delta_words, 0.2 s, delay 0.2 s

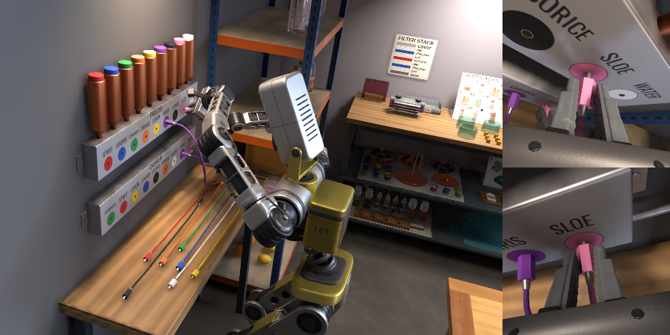R -145 844 1758, -74 66 15, 29 12 95, 17. L -167 655 1682, -60 51 62, 25 -61 75, 17. Base. Camera 1038, 4 46 89, 100 -10 0

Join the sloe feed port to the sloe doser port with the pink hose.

R left 5 away 2 tipleft 1 close 17 L left 17 down 2 away 4 tipaway 3 close 17 B500500500
